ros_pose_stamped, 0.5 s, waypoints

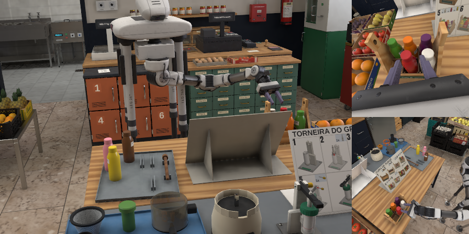R 596 545 178, 84 11 -53, 12 -99 -1, 44. Base. Camera 2371 -331 776, -93 18 -33, 21 98 -4
pose: {position: {x: 0.5961, y: 0.5448, z: 0.1784}, orientation: {x: -0.874, y: -0.050, z: -0.482, w: 0.034}}
gripper: {position: 0.0442}
base: {forward: 0.0000, left: 0.0000, turn_left: 0.000}

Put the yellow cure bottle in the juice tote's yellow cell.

pose: {position: {x: 0.5905, y: 0.4910, z: 0.1899}, orientation: {x: -0.875, y: -0.040, z: -0.482, w: 0.027}}
gripper: {position: 0.0482}
base: {forward: 0.0001, left: 0.0000, turn_left: 0.000}
